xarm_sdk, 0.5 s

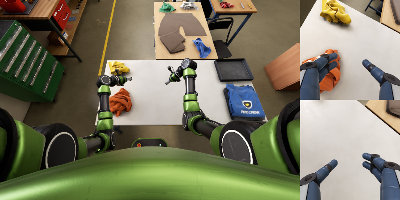R 613 -182 234, 39 8 -92, 61 -77 19, 60, tips 0 -39 145, 12 38 146, -12 38 146. L 605 182 234, 48 -11 -87, 18 -96 22, 60, tips 0 39 146, 12 -38 147, -12 -38 146. Base. Head -1 66. Camera 93 -3 1019, 40 -1 -92, -2 -100 0
right.set_servo_cartesian([612.7, -182.3, 234.5, 168.3, -20.5, 42.4])
right.set_gripper_position(403)
right.move_thumb(0.0, -39.0, 145.5)
right.move_index(11.5, 37.9, 146.2)
right.move_middle(-11.5, 37.8, 146.3)
left.set_servo_cartesian([605.3, 182.3, 233.8, 165.7, -26.4, 17.3])
left.set_gripper_position(404)
left.move_thumb(0.0, 39.0, 145.7)
left.move_index(11.5, -38.1, 146.8)
left.move_middle(-11.5, -38.1, 146.4)
base.move(0.0, 0.0, 0.0)
head.move(-1.3, 66.2)

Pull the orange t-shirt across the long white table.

right.set_servo_cartesian([612.6, -181.2, 234.7, 168.3, -20.5, 42.4])
right.set_gripper_position(407)
right.move_thumb(0.0, -38.9, 145.5)
right.move_index(11.5, 38.9, 146.2)
right.move_middle(-11.5, 38.5, 146.1)
left.set_servo_cartesian([624.6, 194.0, 188.8, 171.8, -19.9, 11.2])
left.set_gripper_position(482)
left.move_thumb(0.0, 45.2, 145.6)
left.move_index(11.5, -44.1, 146.9)
left.move_middle(-11.5, -44.1, 146.4)
